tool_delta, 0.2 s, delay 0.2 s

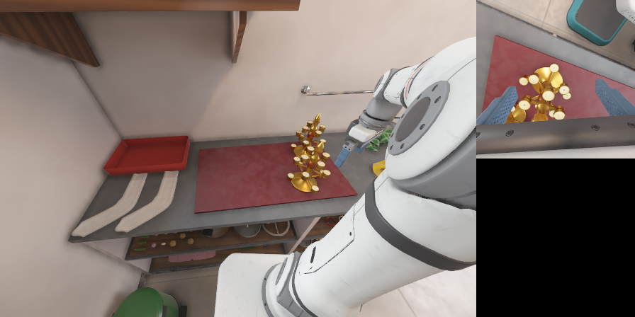R 373 365 383, 0 100 0, -84 0 -55, 110. Base. Camera 691, 0 70 71, 100 0 0

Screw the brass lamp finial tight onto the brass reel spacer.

done
